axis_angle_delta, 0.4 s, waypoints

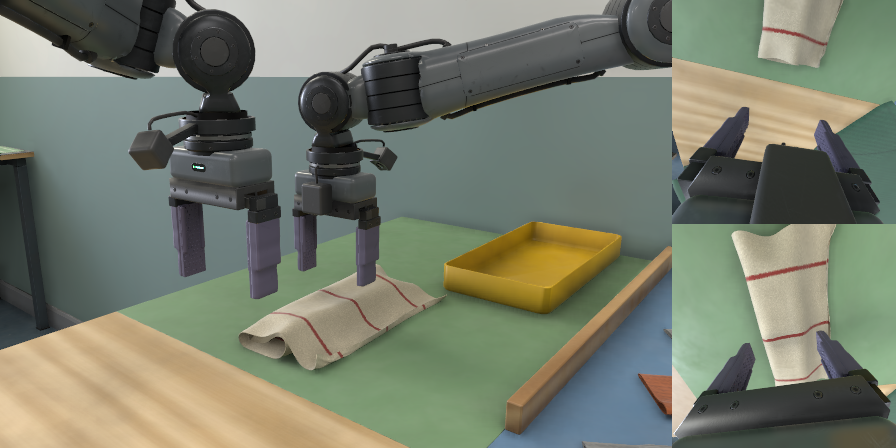R 238 0 70, 0 0 -100, -94 -35 0, 86. L 150 179 122, 0 0 -100, -94 -35 0, 94. Base. Camera -384 374 315, 83 -50 -25, -52 -85 -1

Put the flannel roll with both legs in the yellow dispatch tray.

right position: 0.4 0.1 -3.6; rotation: 0.78 -0.60 -0.19 0.1
left position: 0.0 0.0 0.0
